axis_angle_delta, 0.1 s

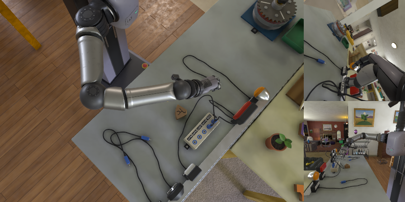R 558 -52 1031, 35 23 -91, 39 85 36, 21, tips 13 16 104, 13 62 105, 6 36 62, -8 34 56. Base. Camera 525 -453 1937, -14 23 -96, 82 57 1

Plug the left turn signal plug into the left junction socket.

position: -0.4 5.8 -4.0; rotation: -0.56 -0.54 0.63 19.7; gripper: 2.1; thumb: 0.0 0.0 0.0; index: 0.0 0.0 0.1; middle: 0.0 0.0 0.0; ring: 0.0 0.0 0.0
